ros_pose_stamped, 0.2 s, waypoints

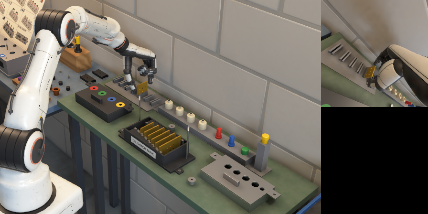R 791 131 67, -6 -25 -97, 98 -21 0, 41, tips 22 23 177, 21 110 178, 9 62 105, -14 57 94, -30 56 84. Base. Camera -577 -896 1059, 69 47 -54, 57 -82 2
pose: {position: {x: 0.7914, y: 0.1308, z: 0.0669}, orientation: {x: 0.772, y: 0.622, z: -0.102, w: 0.080}}
gripper: {position: 0.0413}
thumb: {thumb_x: 0.0215, thumb_y: 0.0231, thumb_z: 0.1766}
index: {index_x: 0.0214, index_y: 0.1097, index_z: 0.1782}
middle: {middle_x: 0.0089, middle_y: 0.0616, middle_z: 0.1051}
ring: {ring_x: -0.0138, ring_y: 0.0573, ring_z: 0.0936}
little: {little_x: -0.0305, little_y: 0.0556, little_z: 0.0843}
base: {forward: 0.0000, left: 0.0000, turn_left: 0.000}

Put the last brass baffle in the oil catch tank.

pose: {position: {x: 0.7914, y: 0.1303, z: 0.0671}, orientation: {x: 0.772, y: 0.623, z: -0.101, w: 0.080}}
gripper: {position: 0.0402}
thumb: {thumb_x: 0.0215, thumb_y: 0.0250, thumb_z: 0.1767}
index: {index_x: 0.0214, index_y: 0.1082, index_z: 0.1782}
middle: {middle_x: 0.0089, middle_y: 0.0617, middle_z: 0.1044}
ring: {ring_x: -0.0139, ring_y: 0.0575, ring_z: 0.0936}
little: {little_x: -0.0301, little_y: 0.0558, little_z: 0.0839}
